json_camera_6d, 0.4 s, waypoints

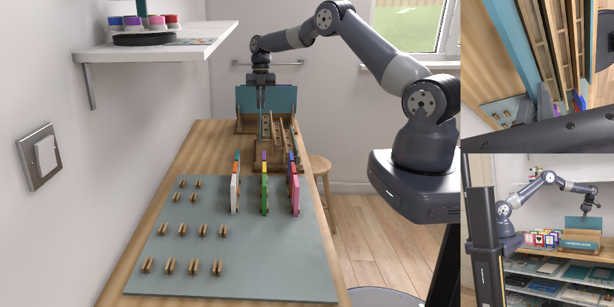R 116 -183 1325, 0 99 14, 100 1 -8, 4. Base. Camera 581, -2 -91 -40
{"arm": {"position": [0.116, -0.183, 1.325], "rotation": [0.085, -0.145, 0.986, 0.996, 0.008, -0.085], "gripper": 0.004}, "base": [0.000, 0.000, 0.000]}

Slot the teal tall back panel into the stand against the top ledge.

{"arm": {"position": [0.117, -0.174, 1.329], "rotation": [0.084, -0.148, 0.985, 0.996, 0.007, -0.084], "gripper": 0.000}, "base": [0.000, 0.000, 0.000]}
